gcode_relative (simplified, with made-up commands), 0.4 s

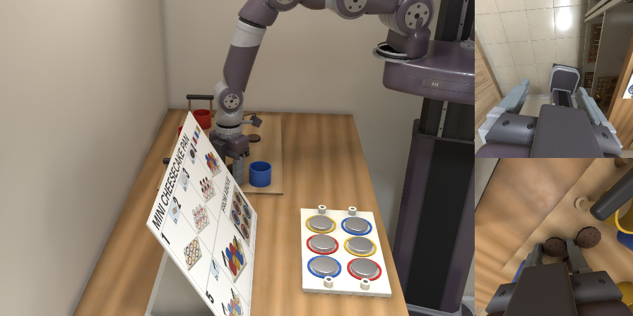R 285 -558 882, 0 0 -100, -38 -93 0, 50. L 442 211 1093, 0 0 -100, 0 -100 0, 94. Base. Camera 1437 -150 1594, -84 -28 -47, -32 95 0

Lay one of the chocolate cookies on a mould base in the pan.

T1 G91 G1 X0.0 Y-0.5 Z-0.3 A-0.2 B-0.3 C0.0 S43.9
